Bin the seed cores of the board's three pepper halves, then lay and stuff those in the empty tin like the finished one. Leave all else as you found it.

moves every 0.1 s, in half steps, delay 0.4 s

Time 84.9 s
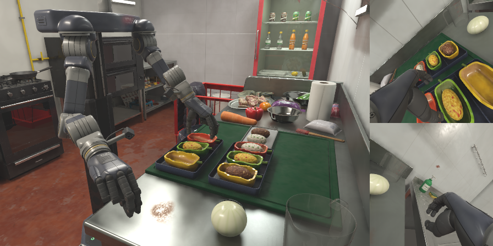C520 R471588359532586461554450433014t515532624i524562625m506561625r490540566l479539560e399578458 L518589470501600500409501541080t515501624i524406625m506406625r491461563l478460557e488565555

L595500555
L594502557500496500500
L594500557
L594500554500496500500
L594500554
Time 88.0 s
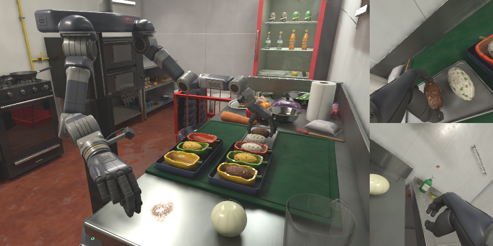C520 R471588359532586461554450433014t515532624i524562625m506561625r490540566l479539560e398578458 L585604506500600500405500533077t515500624i524408625m506406625r490460566l479461559e503559570

hold
Lm500503500r500500497
Li500505500r500500497l501499498
Ll501499498
Lr500499497l501499498
hold
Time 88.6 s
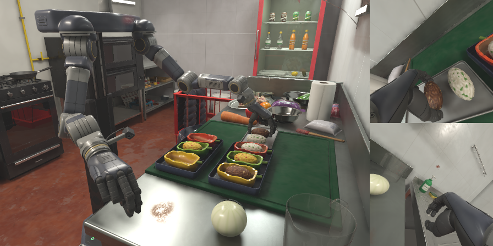C520 R471588359532586461554450433014t515532624i524562625m506561625r490540566l479539560e398578458 L585604506500600500405500533073t515497624i524410626m506409625r490460563l478461557e503559570

Ll500500498
hold
Lr500499499l500500499
L498496504
L498488504
L499476502
L499450502e513484505
L492430498
L469432482
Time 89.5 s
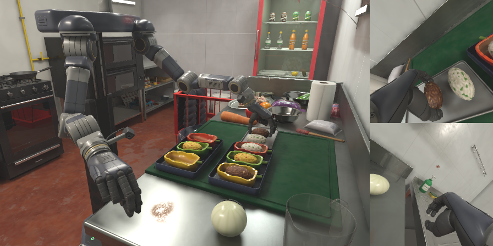C520 R471588359532586461554450433014t515532624i524562625m506561625r490540566l479539560e398578458 L584604507500600500405500533070t515496625i524411625m506410625r490459559l479459553e503559571

L443448462499502502500
L425472449500504500500
L417490442500504500500
L414498440500504500500
L415500441500506500500i500505500m500503500r500499499
